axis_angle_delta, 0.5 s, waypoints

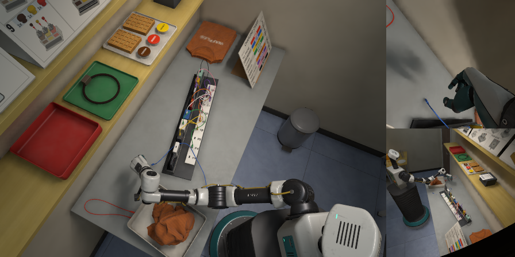R 631 -433 164, -18 -40 -90, 81 -58 10, 13, tips 15 27 124, 15 66 125, 6 43 74, -10 40 66, -21 39 60. Base. Camera 440 -23 1352, -6 -45 -89, -100 9 2

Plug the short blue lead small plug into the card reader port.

position: -1.9 -3.0 -11.7; rotation: -0.10 0.23 -0.97 2.0; gripper: 1.3; thumb: 0.0 0.0 0.0; index: 0.1 0.0 0.0; middle: 0.0 0.0 0.0; ring: 0.0 0.0 -0.1; little: 0.0 0.0 0.0
base: 0.0 0.0 0.0
